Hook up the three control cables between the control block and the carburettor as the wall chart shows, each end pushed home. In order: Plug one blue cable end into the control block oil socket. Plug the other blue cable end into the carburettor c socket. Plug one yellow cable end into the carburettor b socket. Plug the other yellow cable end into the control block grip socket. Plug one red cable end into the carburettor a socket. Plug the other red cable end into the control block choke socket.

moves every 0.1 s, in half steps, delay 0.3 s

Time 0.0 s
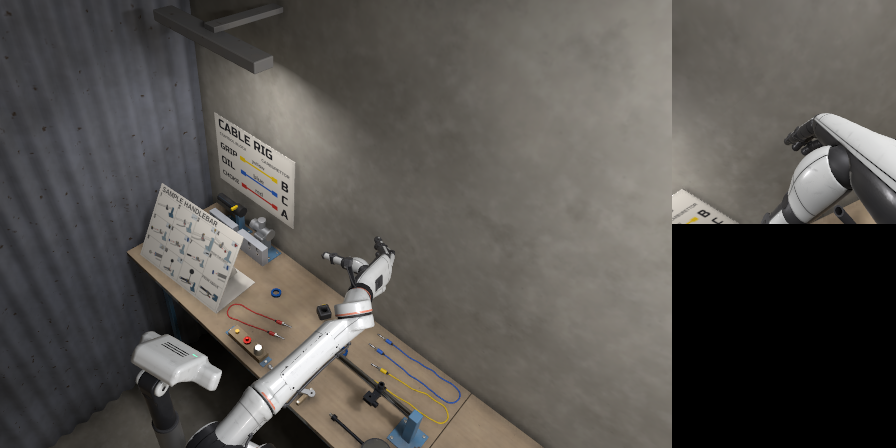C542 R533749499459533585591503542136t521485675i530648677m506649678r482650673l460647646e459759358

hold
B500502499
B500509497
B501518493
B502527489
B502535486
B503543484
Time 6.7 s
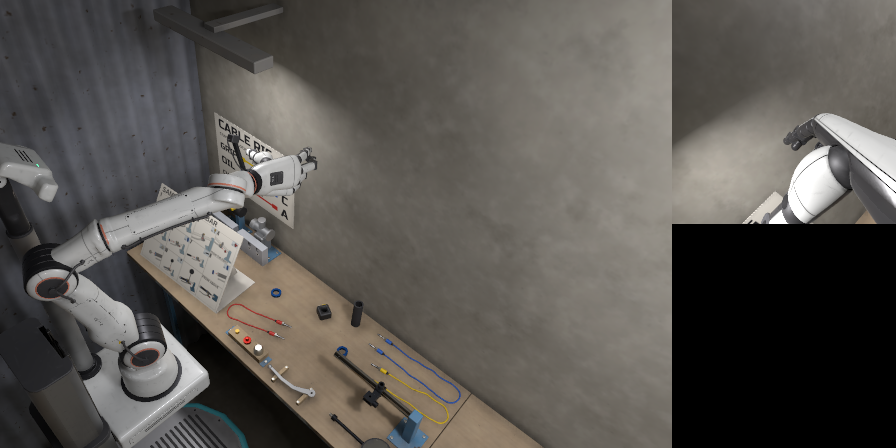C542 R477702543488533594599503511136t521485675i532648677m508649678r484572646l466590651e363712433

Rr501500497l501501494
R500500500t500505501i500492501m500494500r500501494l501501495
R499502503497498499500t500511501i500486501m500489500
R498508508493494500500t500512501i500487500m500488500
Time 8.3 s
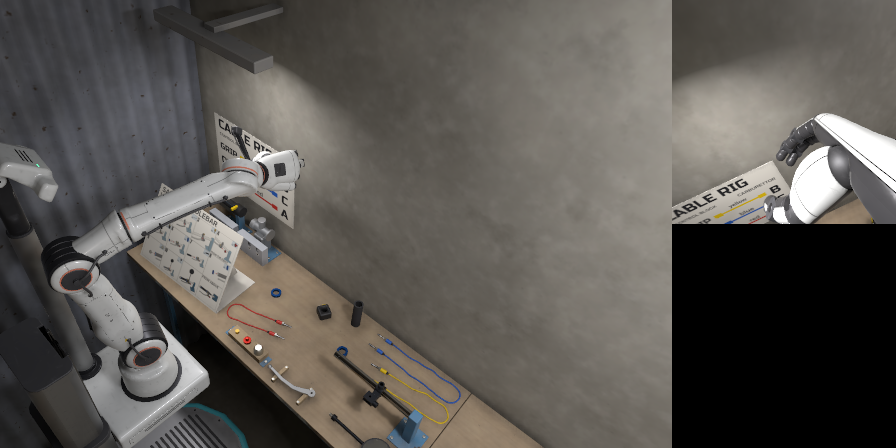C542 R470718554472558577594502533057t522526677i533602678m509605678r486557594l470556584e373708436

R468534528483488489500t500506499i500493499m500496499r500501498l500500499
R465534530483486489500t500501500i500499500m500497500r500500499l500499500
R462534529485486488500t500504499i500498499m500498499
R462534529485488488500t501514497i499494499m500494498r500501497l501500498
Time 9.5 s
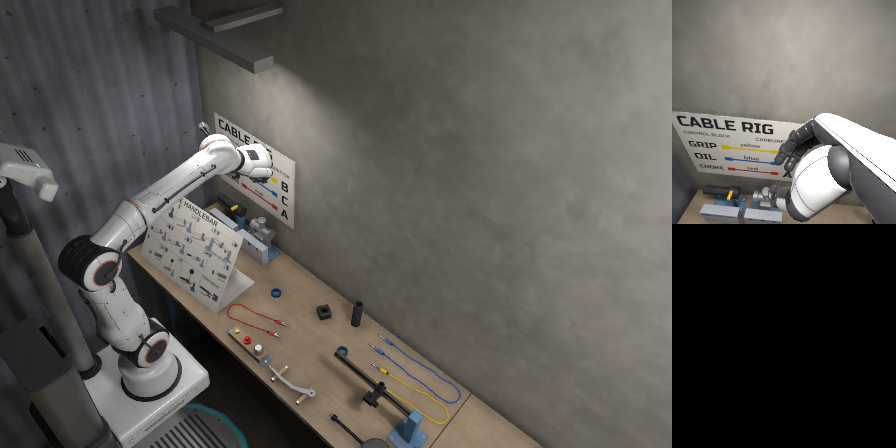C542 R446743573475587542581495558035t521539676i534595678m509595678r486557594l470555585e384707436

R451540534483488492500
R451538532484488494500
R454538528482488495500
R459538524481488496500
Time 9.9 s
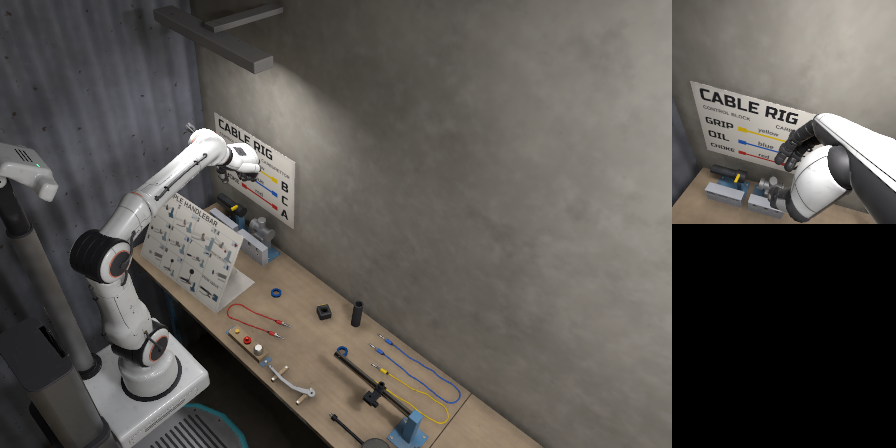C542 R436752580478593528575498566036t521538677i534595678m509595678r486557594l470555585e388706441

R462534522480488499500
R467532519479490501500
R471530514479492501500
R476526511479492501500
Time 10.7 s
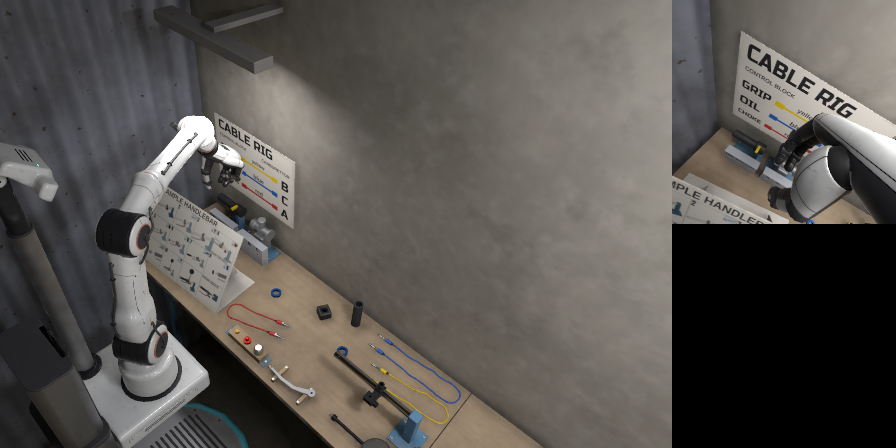C542 R420768588480598495564517575036t521538677i534595678m509595678r486557594l470555585e394707461

R493516500479496509500
R495516496481496508500
R497514495481496508500
R498510497484496508500
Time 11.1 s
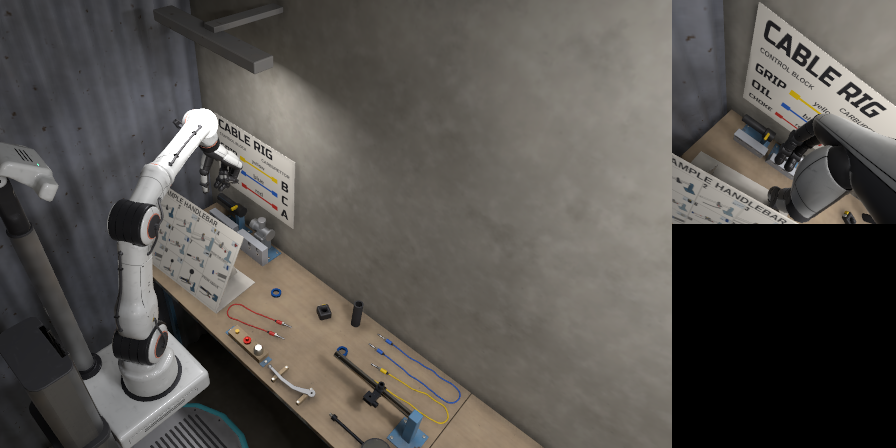C542 R417773589475595479560532573036t521538677i534595678m509595678r486557594l470555585e396710472

R498508497487498506500
R500506496491498504500
R500504496493498504500
hold
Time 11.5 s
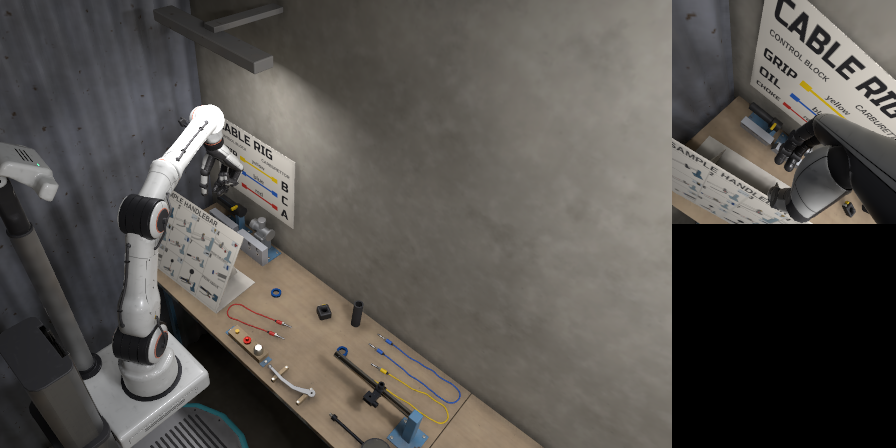C542 R416775588471589466556545570036t521538677i534595678m509595678r486557594l470555585e399713482

R500500496498500501500
hold
hold
hold
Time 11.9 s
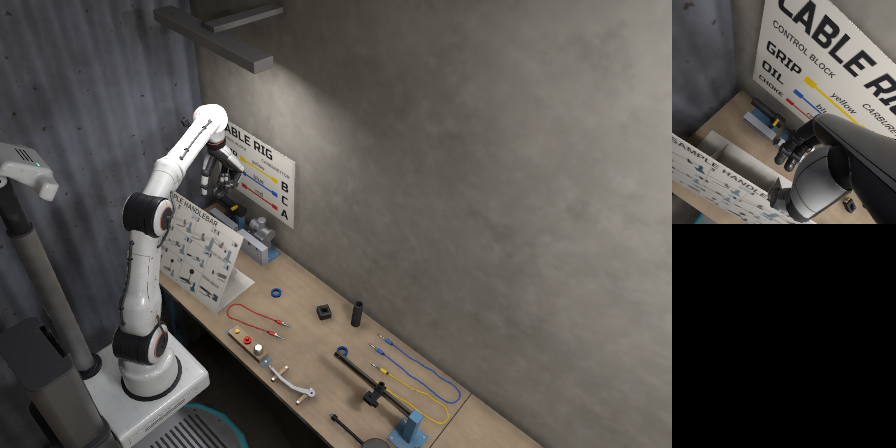C542 R416776588469587462555549568036t521538677i534595678m509595678r486557594l470555585e400715485

hold
hold
R501496494
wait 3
R492508491
R484522486
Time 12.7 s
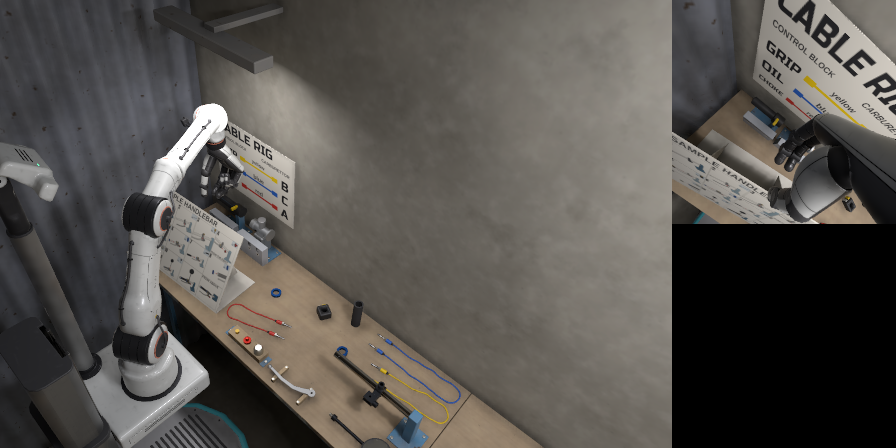C542 R416776587469587462555549568036t521538677i534595678m509595678r486557594l470555585e400715485

R475534483
R473540480500498500500
R473540477
R478540476
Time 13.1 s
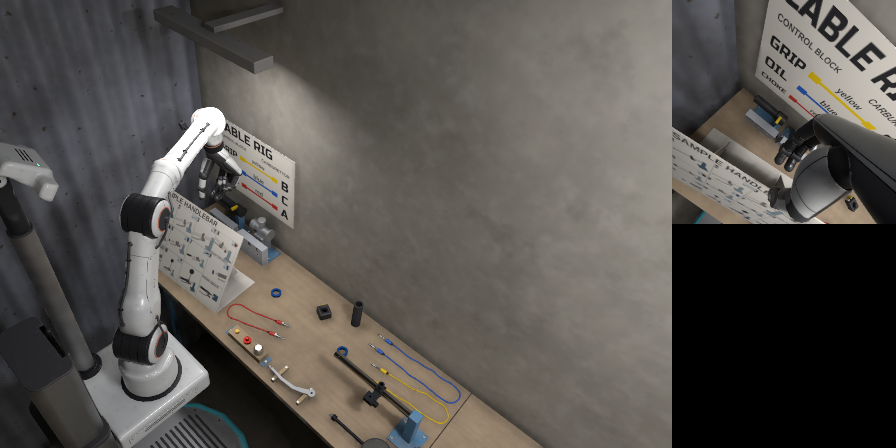C542 R413780586469587462555549568036t521538677i534595678m509595678r486557594l470555585e399714484

R482536480
R487534480
R491530482
R492524484
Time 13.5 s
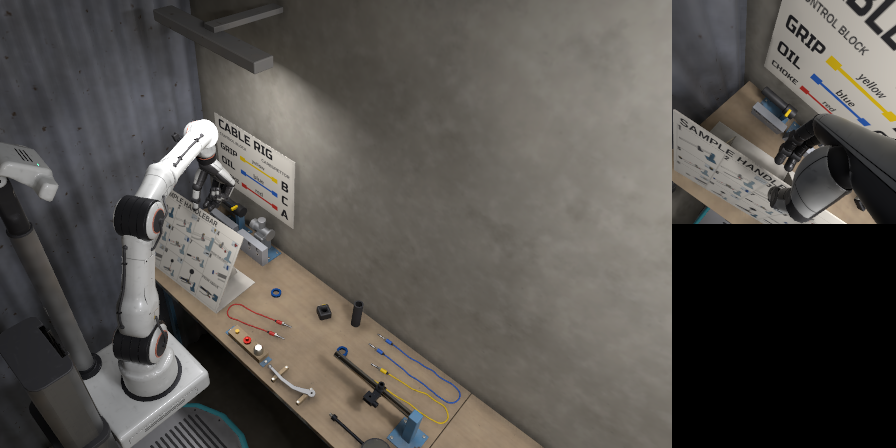C542 R408789582469587461554549568036t521538677i534595678m509595678r486557594l470555585e397712479

R495512492
hold
hold
R501498497
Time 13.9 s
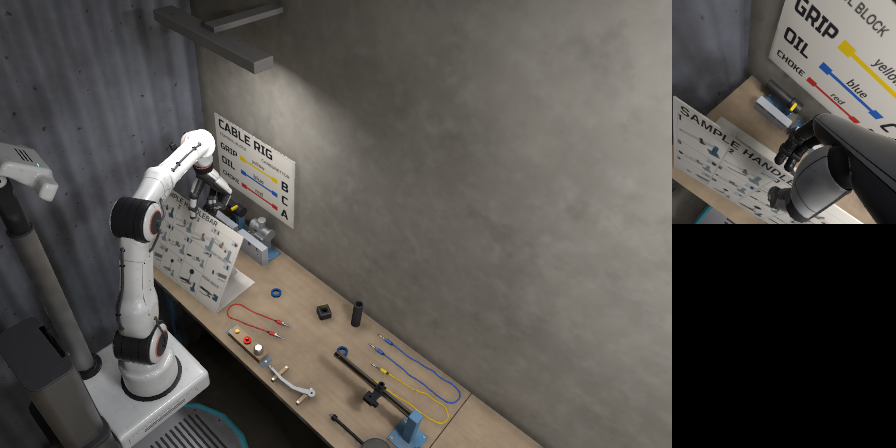C542 R405795579469587461554549568036t521538677i534595678m509595678r486557594l470555585e396711476

Rt500504500i500497500m500497500
Rt500506500i500495500m500495500
Ri500495500m500495500
Rt500505500i500495500m500495500
Rt500504500i500495500m500495500
Rt500504500i500495500m500495500
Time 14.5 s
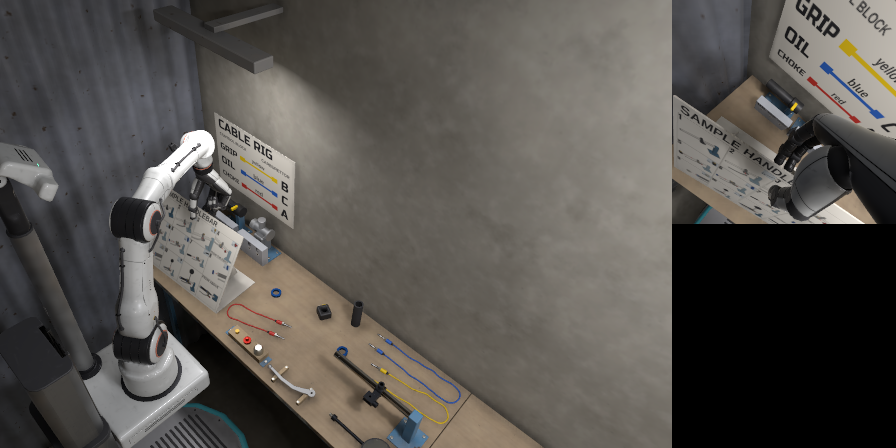C542 R405795579469587461554549568030t521541677i534593678m509593678r486557594l470555585e396711476

Rt500504500i500495500m500494500
Rt500504500i500495500m500494500
Rt500504500i500494500m500494500
Rt500505500i500494500m500494500
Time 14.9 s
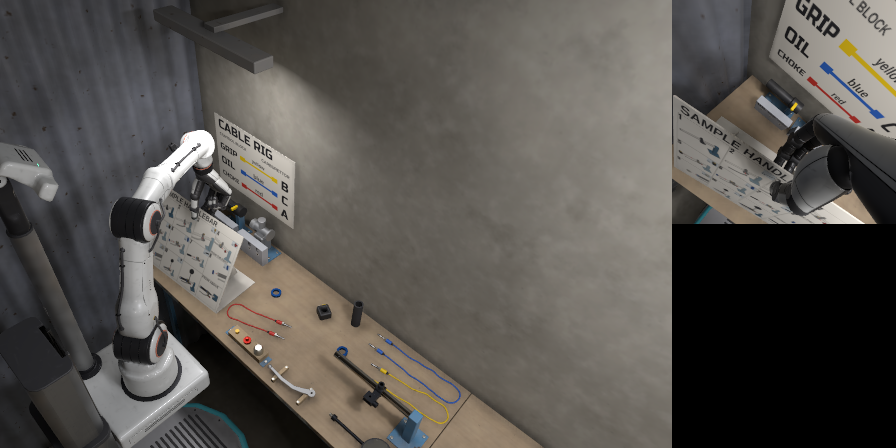C542 R405795579469587461554549568018t521547677i534586678m509586678r486557594l470555585e396711476

Rt500505500i500494500m500494500
Rt500505500i500494500m500495500
R500498496t500505500m500499500
R497494492t500505498i499497499m500497498l500500499
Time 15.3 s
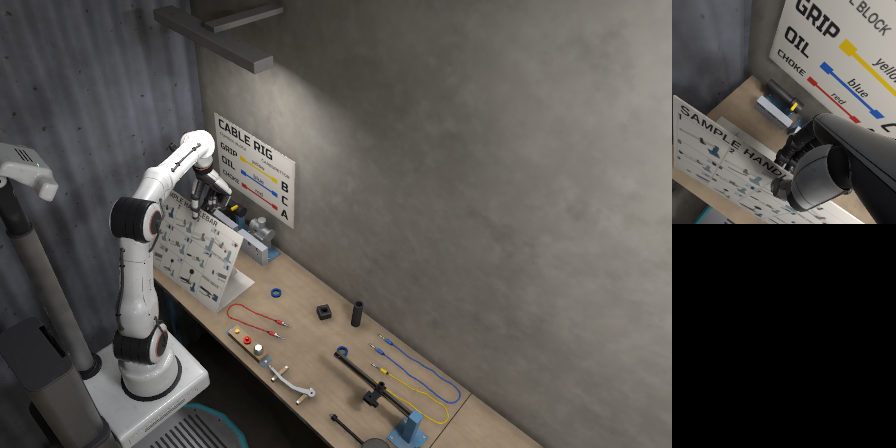C542 R405795579469587461554549568006t521552677i534579678m509579678r486557594l470555585e396711476

R492492488t501514495i498494497m499492496r500500496l500501497
R490492485500502500500t502522491i497489495m499488494l501501496
R487492484t503524491i497488495m499487494r500500496l501501496
R486494483500502500500t503524491i497488495r500500496l501501496
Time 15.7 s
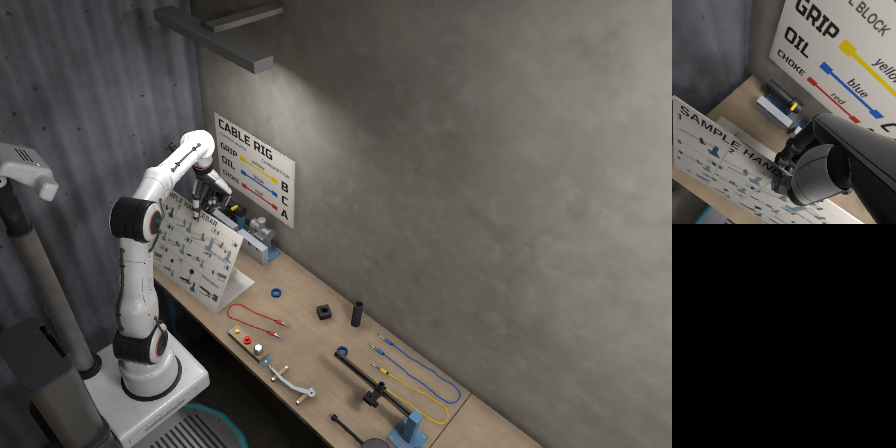C542 R405795579469587461554549568000t522555677i535576679m509576679r486557594l470555585e396711476

R485498481500502500500r500500496
R488500482500504500500r500501496l501501497
R489502483r500501496l500501497
R490502488
